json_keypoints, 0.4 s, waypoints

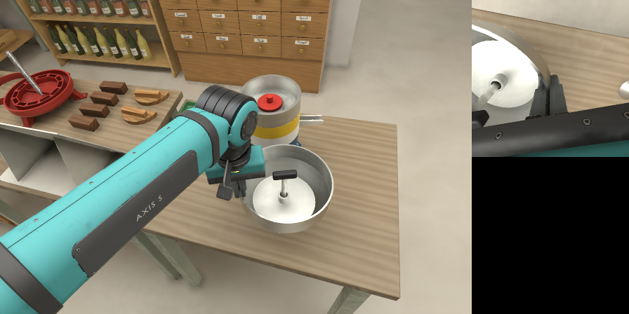R 595 -227 183, -1 1 -100, -27 96 1, 2. Camera 274 -343 721, 60 20 -78, 18 -98 -12
{"arm": {"points": [595.1, -228.5, 303.3, 597.5, -237.7, 183.1, 591.5, -216.0, 183.5]}}

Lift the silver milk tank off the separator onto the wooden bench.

{"arm": {"points": [595.5, -228.3, 203.6, 598.1, -238.0, 83.6, 592.8, -218.7, 83.6]}}
